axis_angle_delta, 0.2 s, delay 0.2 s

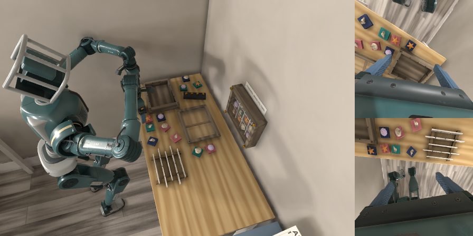R 358 -213 321, 0 0 -100, 0 -100 0, 110. L 468 64 253, 0 0 -100, 0 100 0, 110. Base. Camera 120 -912 1180, 35 51 -78, 83 -56 0

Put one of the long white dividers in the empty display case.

left position: -0.2 -0.6 -1.3
